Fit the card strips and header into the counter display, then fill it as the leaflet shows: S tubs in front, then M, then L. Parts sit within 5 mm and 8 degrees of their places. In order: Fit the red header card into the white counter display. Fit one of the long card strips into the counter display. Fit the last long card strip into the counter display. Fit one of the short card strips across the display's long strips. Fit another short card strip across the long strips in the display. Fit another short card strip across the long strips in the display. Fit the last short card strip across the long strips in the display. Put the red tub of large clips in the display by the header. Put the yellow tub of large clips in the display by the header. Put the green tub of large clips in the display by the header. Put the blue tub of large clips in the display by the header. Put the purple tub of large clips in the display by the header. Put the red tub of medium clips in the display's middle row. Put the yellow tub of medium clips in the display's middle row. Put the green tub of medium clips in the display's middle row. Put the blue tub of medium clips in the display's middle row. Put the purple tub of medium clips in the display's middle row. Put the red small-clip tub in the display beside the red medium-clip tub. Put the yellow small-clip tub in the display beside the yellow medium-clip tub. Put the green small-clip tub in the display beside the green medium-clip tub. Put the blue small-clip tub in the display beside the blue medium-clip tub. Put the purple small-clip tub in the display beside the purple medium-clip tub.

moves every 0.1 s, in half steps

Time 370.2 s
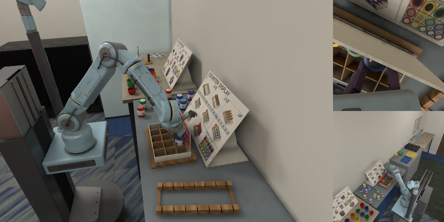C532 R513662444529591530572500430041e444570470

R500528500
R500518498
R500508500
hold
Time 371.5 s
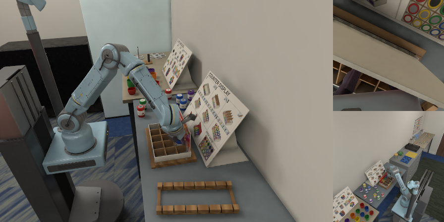C532 R513663444529591530572500430054e445571470

R502428498
R500404502
R502390504
R501392508500502500500
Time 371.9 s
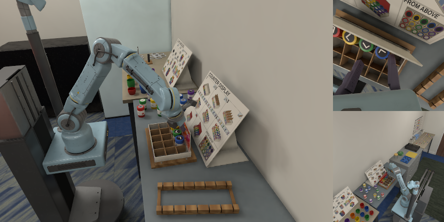C532 R514644444529591530572500430054e438565472

R506394521502504500500
R508398537
R511414558500506500500
R515434578500508500500
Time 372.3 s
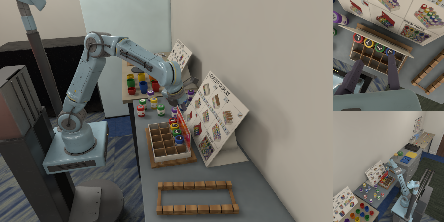C532 R515623452530591530569500428054e430560476

R519464595500510500500
R520492601500510500500
R520512605500510498500
R520526605500512498500
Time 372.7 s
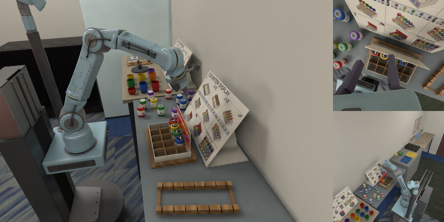C532 R519619473532591527564500423054e426558486

R518536603500510500500
R518542601500510500500
R519542599500510500500
R517540599500510500500
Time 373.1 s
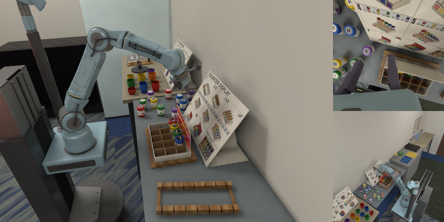C532 R523628496534591524557501418054e428561497

R518542601500510498500
R519544599498510498500
R519542599500510500500
R518542601500510500500
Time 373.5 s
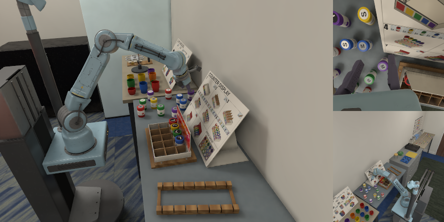C532 R527637518536591521550500414054e430567510

R518542601500510498500
R518542601500508498500
R519542599500508498500
R519544599500510500500
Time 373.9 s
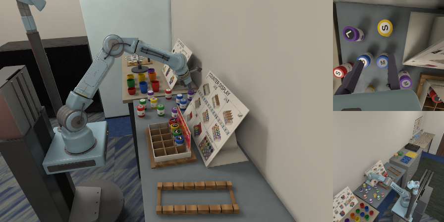C532 R531647539538591519544500410054e433576524

R517544599500510500500
R517542595500508498500
R515534580500506498500
R511526558
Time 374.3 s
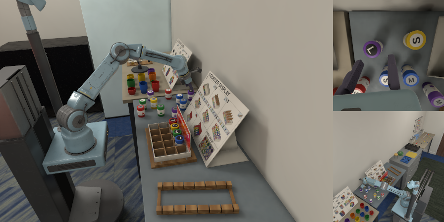C532 R534656559539591516538500407054e436589537

R507514529
hold
hold
hold
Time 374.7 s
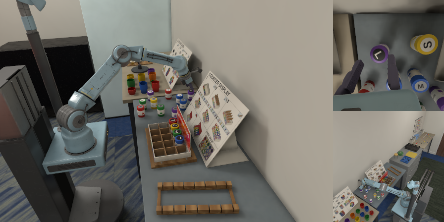C532 R535657563539591516538500407054e437592538

hold
hold
hold
R500500498
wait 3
